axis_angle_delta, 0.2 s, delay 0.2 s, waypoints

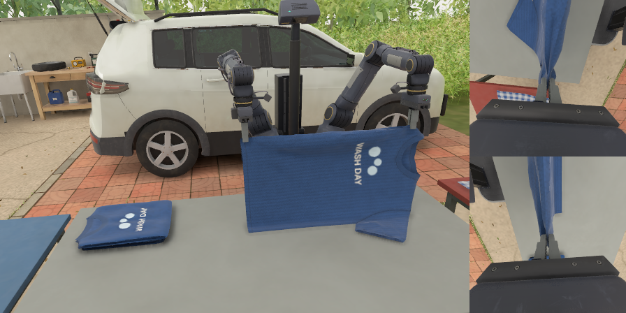R 475 -314 346, 5 0 -100, 100 1 5, 4. L 477 323 345, 5 0 -100, -100 0 -5, 4. Base. Camera 1630 -439 747, -92 7 -38, 9 99 -5

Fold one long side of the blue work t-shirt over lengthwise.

right position: -1.1 -0.1 3.4; rotation: -0.07 0.99 -0.08 2.5; gripper: 0.0
left position: -1.1 0.1 3.5; rotation: -0.01 0.99 0.13 3.0; gripper: 0.0
base: 0.0 0.0 0.0
